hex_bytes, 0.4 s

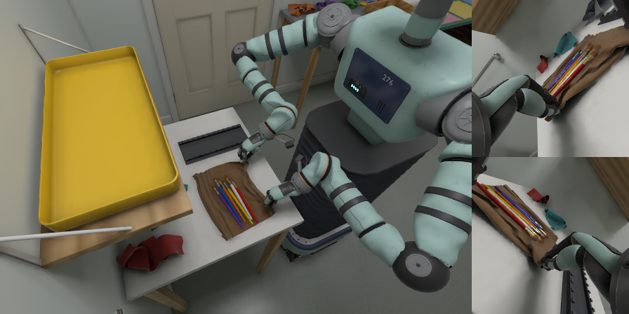R 52 676 488, -20 98 -9, -89 -22 -40, 0, tips 11 37 105, 18 42 105, 3 37 105. L 123 678 322, -24 97 -8, 88 25 40, 0, tips 10 -31 105, 19 -37 104, 7 -41 107. Base. Camera 709, 2 80 59, 100 -3 0

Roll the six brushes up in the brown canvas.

7F67077E67BD8027FBFFF8008008008008008008008008008078D17E07F37EC803FE4800800800800800800800800800800800800
